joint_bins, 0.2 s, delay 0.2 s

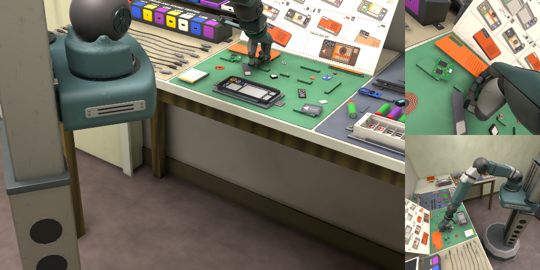R joints -38 61 85 1 4, 557 408 -2, -9 -2 -100, 82 57 -8, 0, tips 18 36 106, 19 54 108, 6 43 70. Torso joints 694. Base. Camera -100 -1131 767, 26 82 -51, 95 -30 0

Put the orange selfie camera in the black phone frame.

128 127 129 129 128 0 128 128 128 128 128 128 128 128 127 128 128 128 128
